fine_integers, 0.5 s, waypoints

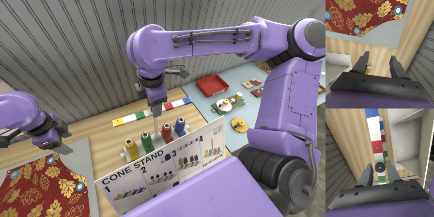R 369 -117 275, 0 0 -100, -100 2 0, 40. L 430 208 171, 0 0 -100, 100 0 0, 59. Base. Head -25 54. Camera 117 -31 635, 53 -25 -81, -42 -91 0
36883,-11671,27479,22042,-22382,-19,3996,43005,20797,17148,-22220,-22170,-6,5943,0,0,0,-4359,9416

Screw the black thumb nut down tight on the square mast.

36863,-11674,27483,22173,-22247,-3,0,42990,20799,17144,-22218,-22168,-7,5943,1,1,0,-4349,9409
